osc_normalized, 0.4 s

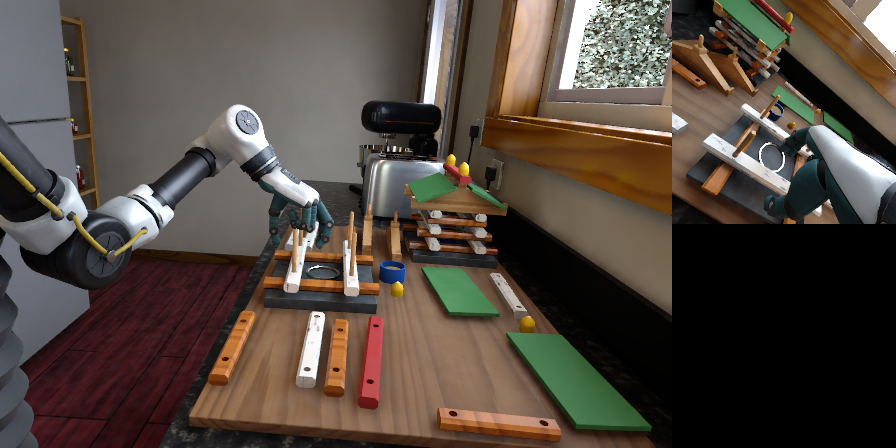R 526 -302 104, 3 -2 -100, 39 -92 3, 65, tips 15 7 124, 23 86 126, 6 87 125, -10 40 66, -22 39 60. Base. Camera -171 -662 366, 89 36 -28, 40 -92 6

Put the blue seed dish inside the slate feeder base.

[0.217, -0.284, 0.109, 0.004, 0.013, 0.354, -0.34, 0.000, 0.000, 0.000, 0.000, 0.000, 0.000, 0.000, 0.000, 0.000, 0.000, 0.000, 0.000, 0.000, 0.000, 0.000, 0.000, 0.000, 0.000]
